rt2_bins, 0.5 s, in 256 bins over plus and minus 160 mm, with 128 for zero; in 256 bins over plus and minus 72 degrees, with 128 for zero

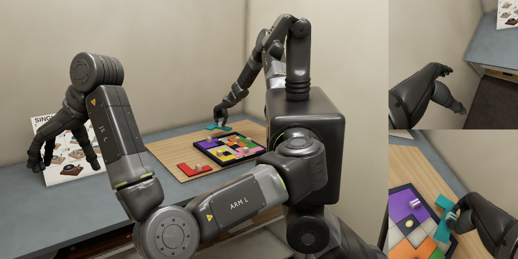R 288 -681 99, 1 0 -100, 87 -50 1, 8, tips 15 30 124, 16 62 125, 7 45 63, -10 43 56, -22 42 51. L 514 313 381, 0 0 -100, -100 0 0, 96, tips 15 12 123, 21 -106 124, 4 -106 125, -13 -107 122, -28 -104 102. Base. Camera 145 824 680, 17 -91 -38, -98 -17 -4

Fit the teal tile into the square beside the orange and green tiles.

0 109 135 128 128 127 197 255 128 128 128 128 128 128 128 128 128 128 128 128 128 128 128 128 128 128 128 128 128 0 128 128 128 128 128 128 128 128 128 128 128 128 128 128 128 128 128 128
